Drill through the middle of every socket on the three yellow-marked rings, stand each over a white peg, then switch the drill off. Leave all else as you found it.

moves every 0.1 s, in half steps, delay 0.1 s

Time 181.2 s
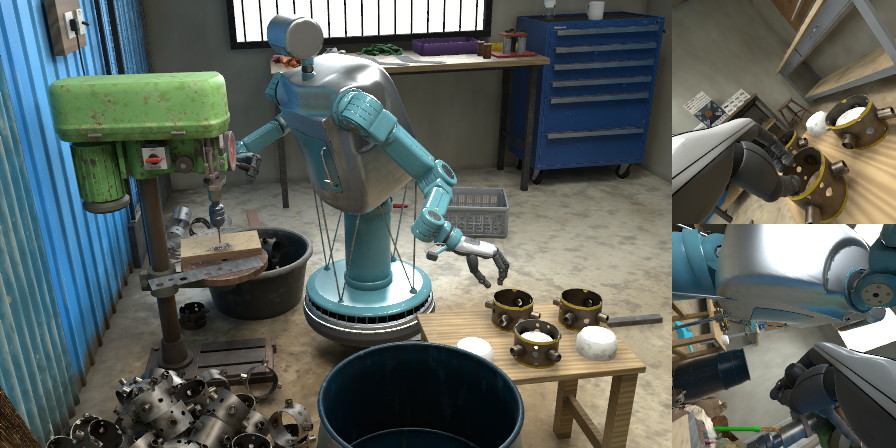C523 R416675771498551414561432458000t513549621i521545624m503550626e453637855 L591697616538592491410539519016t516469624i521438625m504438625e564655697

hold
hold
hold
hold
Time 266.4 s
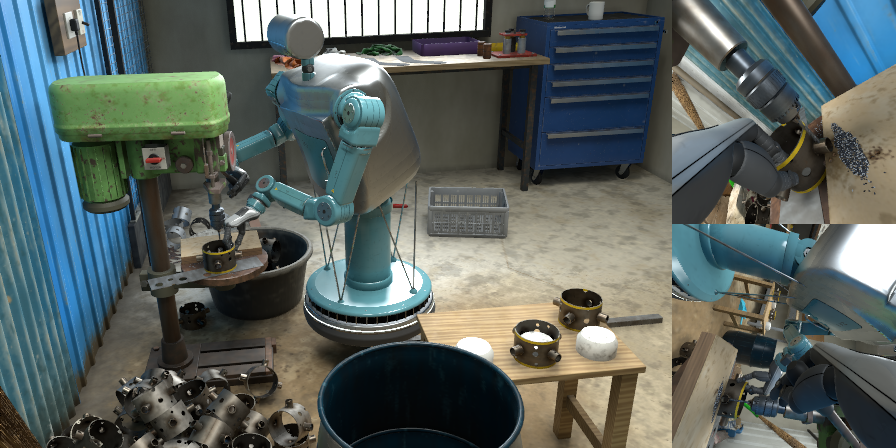C523 R398688771471544415586473456000t514555618i521544623m504547625e449648849 L406713715482597483570525567001t515463624i521450625m504444624e488674692

hold
R498498507
R498498507500496500500
hold
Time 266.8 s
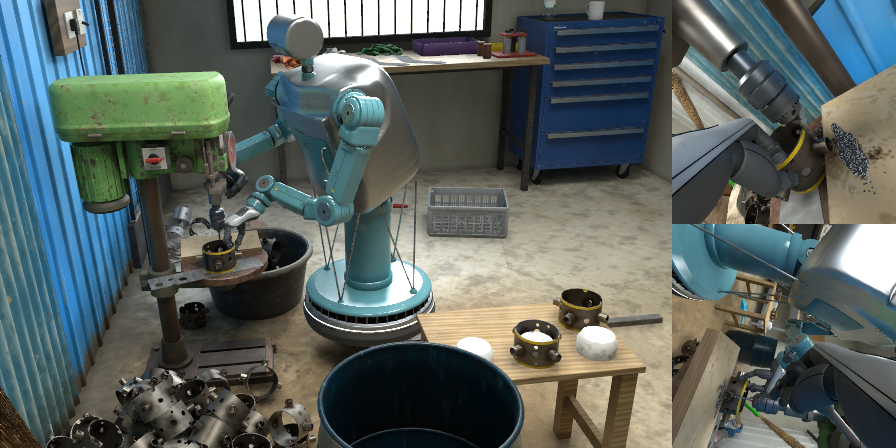C523 R396688771471543415586473457000t514555618i521544623m504547625e447648849 L406713715482597483570525567001t515463624i521450625m504444624e488674692

R498498507
R496498507498496501500
hold
R498498507500498500500
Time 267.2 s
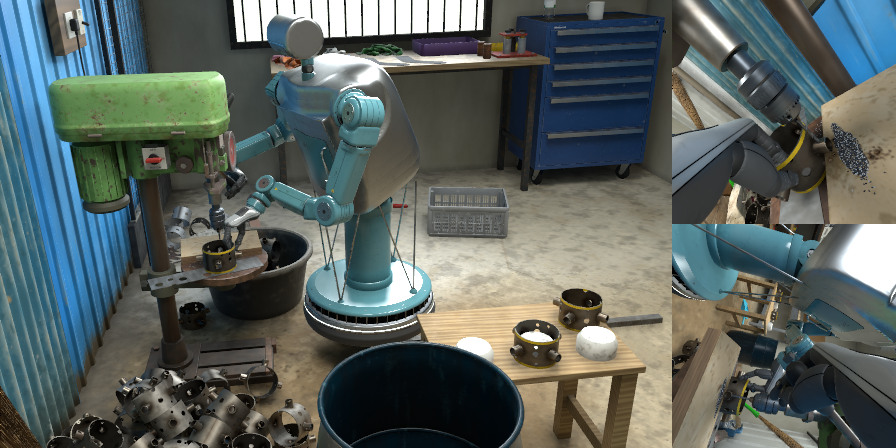C523 R396689771471543415587474458000t514555618i521544623m504547625e447648848 L406713715482597483570525567001t515463624i521450625m504444624e488674692

hold
R498498509
hold
hold
